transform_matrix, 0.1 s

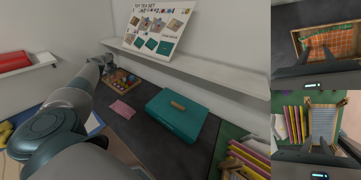R 393 -388 982, 0 3 -100, -98 21 0, 37. L 626 776 786, 1 7 -100, 100 -8 0, 58. Base. Head 38 42. Camera 120 52 1379, 58 46 -67, 62 -79 0
right matrix: -0.215 -0.977 0.005 0.393 -0.976 0.215 0.029 -0.388 -0.029 0.001 -1.000 0.982; gripper: 0.037
left matrix: 0.082 0.997 0.010 0.626 0.994 -0.082 0.070 0.776 0.070 0.004 -0.998 0.786; gripper: 0.058
base: 0.000 0.000 0.000
head: 0.663 0.734

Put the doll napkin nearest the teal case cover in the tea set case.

right matrix: -0.214 -0.977 0.004 0.393 -0.976 0.215 0.029 -0.388 -0.029 0.002 -1.000 0.982
left matrix: 0.082 0.997 0.010 0.624 0.994 -0.083 0.070 0.776 0.071 0.004 -0.997 0.786; gripper: 0.064
head: 0.662 0.734
